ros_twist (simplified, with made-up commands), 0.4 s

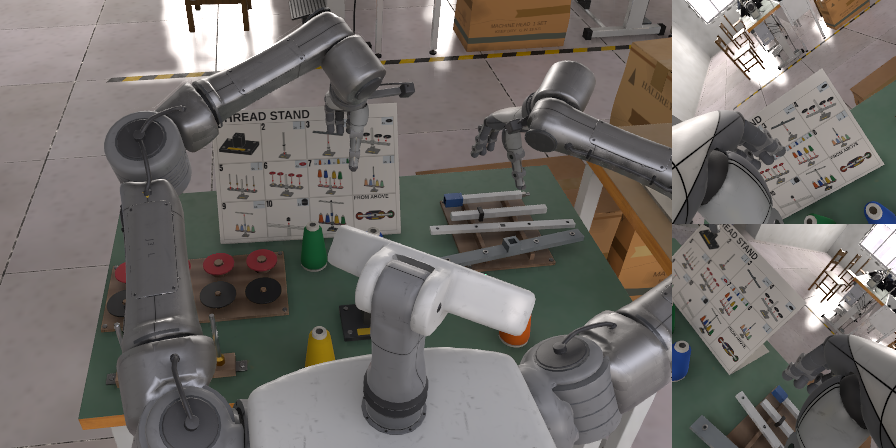R 614 -338 303, 0 0 -100, 97 26 0, 104, tips 9 -10 133, 25 112 135, 6 113 135, -11 113 131. L 669 -71 346, 0 0 -100, -100 0 0, 104, tips 9 10 133, 25 -112 135, 6 -113 135, -11 -113 131. Base. Camera -361 125 1028, 76 -12 -64, -17 -99 -1

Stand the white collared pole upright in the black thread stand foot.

right_twist: {linear: {x: -0.001, y: 0.000, z: 0.001}, angular: {x: 0.00, y: 0.00, z: 0.00}}
right_gripper: {position: 0.104}
right_thumb: {thumb_x: 0.000, thumb_y: 0.000, thumb_z: 0.000}
right_index: {index_x: 0.000, index_y: 0.000, index_z: 0.000}
right_middle: {middle_x: 0.000, middle_y: 0.000, middle_z: 0.000}
right_ring: {ring_x: 0.000, ring_y: 0.000, ring_z: 0.000}
left_twist: {linear: {x: -0.001, y: 0.000, z: 0.001}, angular: {x: 0.00, y: 0.00, z: 0.00}}
left_gripper: {position: 0.104}
left_thumb: {thumb_x: 0.000, thumb_y: 0.000, thumb_z: 0.000}
left_index: {index_x: 0.000, index_y: 0.000, index_z: 0.000}
left_middle: {middle_x: 0.000, middle_y: 0.000, middle_z: 0.000}
left_ring: {ring_x: 0.000, ring_y: 0.000, ring_z: 0.000}
cmd_vel: {linear: {x: -0.019, y: -0.191}, angular: {z: -0.084}}
